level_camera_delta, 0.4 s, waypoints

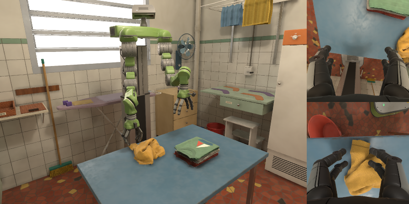R -144 545 1092, 0 100 0, 81 0 59, 55, tips 18 -36 147, 18 36 147, -18 35 147, -18 -35 147. L 199 400 1248, 0 100 0, -72 0 -69, 126, tips 18 74 147, 18 -74 147, -18 -74 147, -18 74 147. Base. Camera 599, -1 26 97, 100 2 0

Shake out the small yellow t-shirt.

R500502508500495500499t500500500i500501499m500501500r500499500 L500500500500500500500
